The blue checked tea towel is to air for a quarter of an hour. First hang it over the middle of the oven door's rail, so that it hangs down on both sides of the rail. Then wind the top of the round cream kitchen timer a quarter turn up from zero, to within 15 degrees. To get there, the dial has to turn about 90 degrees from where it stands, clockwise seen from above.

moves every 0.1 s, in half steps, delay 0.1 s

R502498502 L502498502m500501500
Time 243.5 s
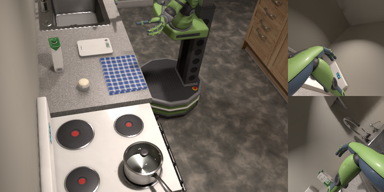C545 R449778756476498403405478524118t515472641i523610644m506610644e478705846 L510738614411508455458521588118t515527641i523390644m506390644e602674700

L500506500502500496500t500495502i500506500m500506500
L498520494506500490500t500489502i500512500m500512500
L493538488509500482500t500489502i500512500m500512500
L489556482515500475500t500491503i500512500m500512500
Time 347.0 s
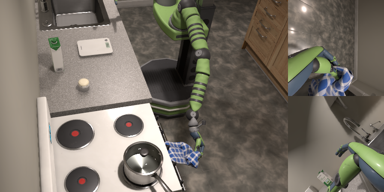C545 R449778756476498403405478524118t515472641i523610644m506610644e478705846 L592877504467518407433426510002t508469646i524457645m506447646e605798637

L498498504501512478500t507547498i500448500m500454498
L498498504501516470500t505550495i501447499
L496498504501516468500t502528495i497471497m499480498
L496496504501516468500t500514495i498486497m500490498
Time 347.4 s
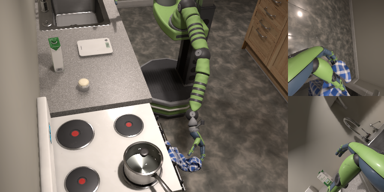C545 R449778756476498403405478524118t515472641i523610644m506610644e478705846 L591877505464522409426434514085t515508647i525409646m506406645e605797637

L494496504501516468500t499506498i498496499
L496496504501516468500
L496496504503516468500m500499500e496498498
L496496504503516468500
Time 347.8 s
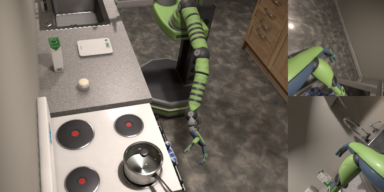C545 R449778756476498403405478524118t515472641i523610644m506610644e478705846 L590878505460530414416450521110t515521643i523396644m506397643e604795636

L496496504501516468500
L496498504501518468500
L496496504501516472500
L497494512501512480500
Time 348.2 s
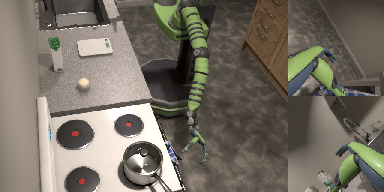C545 R449778756476498403405478524118t515472641i523610644m506610644e478705846 L589878506458540418410468530110t515522643i523396644m506397644e603795636

L499488522
L504482536500502496500
L504474546500500498500
L502472554500502496500
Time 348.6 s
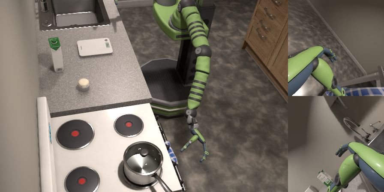C545 R449778756476498403405478524118t515472641i523610644m506610644e478705846 L589877509458544421409476535110t515522643i523396644m506397644e606789635

L503470558500502496500
L503468562500502496500
L503466562500502496500
L503462564500504490500
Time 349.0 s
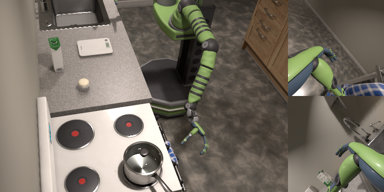C545 R449778756476498403405478524118t515472641i523610644m506610644e478705846 L589872521459545421409479535110t515522643i523396644m506397644e616775636

L501456566499508484500
L503448570499512476500
L501444572501514472500e523420513
L501444568501514472500e513424511
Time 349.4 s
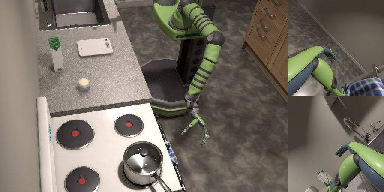C545 R449778756476498403405478524118t515472641i523610644m506610644e478705846 L590864533460549423409489540110t515522643i523396644m506397644e620761637

L501450562499514474500
L500460548499512480500
L501470534499508484500
L501482520
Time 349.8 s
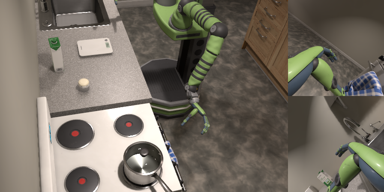C545 R449778756476498403405478524118t515472641i523610644m506610644e478705846 L590857542462554425411502546110t515522643i523396644m506397644e621752639

hold
hold
hold
hold
L492478504500502500500
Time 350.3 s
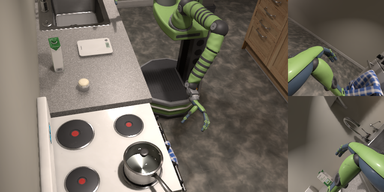C545 R449778756476498403405478524118t515472641i523610644m506610644e478705846 L590855545463556426412506548110t515522643i523396644m506397644e621749639

L480458509502502498500
L467432515504504498500
L457416522506504498500
L451400524508506498500e475402525
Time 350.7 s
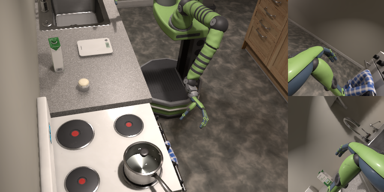C545 R449778756476498403405478524118t515472641i523610644m506610644e478705846 L586847546462557427413506549110t515522643i523396644m506397644e619743640

L445390526508506498500e471396533
L443386527508506496500e466394540
L441386527508506496500e460394544
L439386527510508496500e456396550
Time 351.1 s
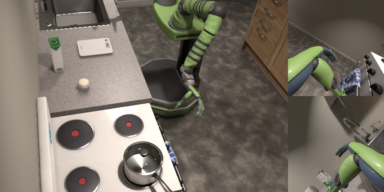C545 R449778756476498403405478524118t515472641i523610644m506610644e478705846 L576828551461561431415505552110t515522643i523396644m506397644e614724645

L439388527510508498500e456402554
L431394529508506498500e452414552
L419402530508506496500e450426548
L405420532508504496500e450446536
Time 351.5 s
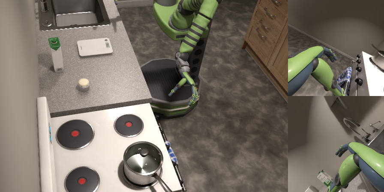C545 R449778756476498403405478524118t515472641i523610644m506610644e478705846 L564809556460566436417504556110t515522643i523396644m506397644e606706655

L395436531508504494500e453464524
L387454531508504496500e456482508
L383464531508504494500e458496496
L379472531508502496500e457506488
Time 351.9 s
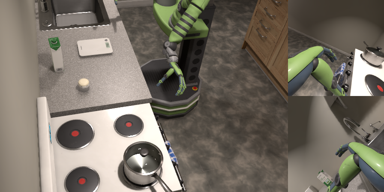C545 R449778756476498403405478524118t515472641i523610644m506610644e478705846 L545799562461570441419504559110t515522643i523396644m506397644e597699660

L377476533508502496500e455516482
L377476531508502496500e453520478
L377478531508502494500e451524476
L377478531508504494500e445528474
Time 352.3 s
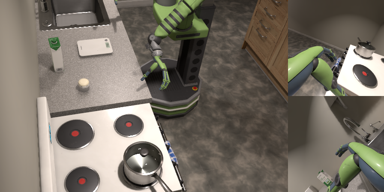C545 R449778756476498403405478524118t515472641i523610644m506610644e478705846 L520794568463575445420504560110t515522643i523396644m506397644e587702656

L377480533508504496500e441534473
L377482533506502496500e437538473
L377488533506502496500e429544473
L377496533506502496500e421550473
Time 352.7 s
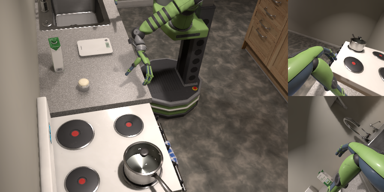C545 R449778756476498403405478524118t515472641i523610644m506610644e478705846 L500792573464578449421504561110t515522643i523396644m506397644e579706653

L379504533506502496500e415554478
L379512535e409558482
L379518535504502498500e403564486
L379522535502502498500e400566494
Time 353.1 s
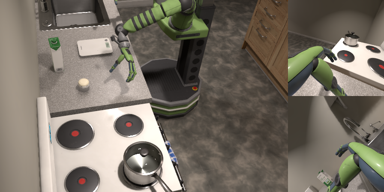C545 R449778756476498403405478524118t515472641i523610644m506610644e478705846 L478794579466581452422504562110t515522643i523396644m506397644e564715649

L379522535504502496500e396568503
L382524537e392570511
L384522537504500498500
L391522533502500498500
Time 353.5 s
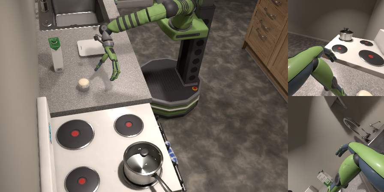C545 R449778756476498403405478524118t515472641i523610644m506610644e478705846 L453799586468583455422504563110t515522643i523396644m506397644e541730650

L403518530502502498500
L427514523
L449508518500500500500
L472502509500500500500
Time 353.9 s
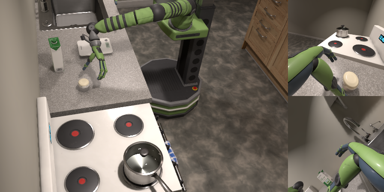C545 R449778756476498403405478524118t515472641i523610644m506610644e478705846 L439802591469584456423504563110t515522643i523396644m506397644e529738654

L488500507
hold
hold
L489512484t500495500i500505500m500506500
L477528469t500493502i500511500m500511500
